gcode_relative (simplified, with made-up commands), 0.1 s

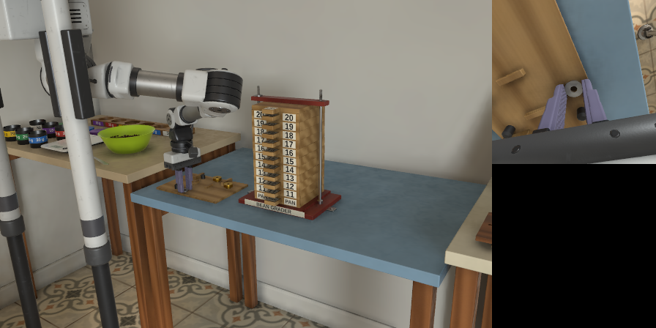R 584 -32 21, -1 0 -100, -97 25 1, 22. Base. Camera -507 -945 535, 81 50 -30, 52 -85 -4

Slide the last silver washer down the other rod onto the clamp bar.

G91 G1 X0.1 Y-2.8 Z10.7 A0.0 B0.0 C0.0 S0.0
